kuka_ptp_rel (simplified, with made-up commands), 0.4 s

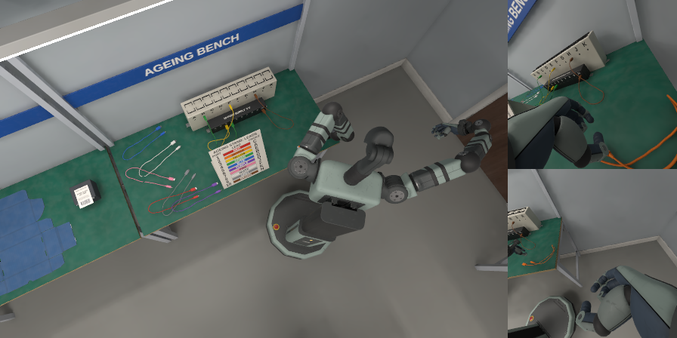R joints 140 49 -14 64 -36 -80 7, 447 -433 1146, -53 60 -60, 82 18 -54, 10, tips 14 23 91, 14 55 91, 6 37 62, -8 34 56. L joints 106 -14 39 103 72 1 104, 440 114 910, 24 -5 -97, -19 -98 0, 10, tips 14 -23 90, 14 -56 91, 5 -36 62, -8 -34 56. Torso joints 828. Base. Camera -374 343 2523, 30 5 -95, 23 -97 2

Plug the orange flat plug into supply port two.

R: PTP_REL {A1 0.09, A2 -0.01, A3 0.01, A4 -0.01, A5 0.02, A6 -0.08, A7 0.05}
R: GRIP(10.0)
L: PTP_REL {A1 -3.16, A2 -1.76, A3 -1.44, A4 -11.55, A5 1.02, A6 -19.68, A7 14.28}
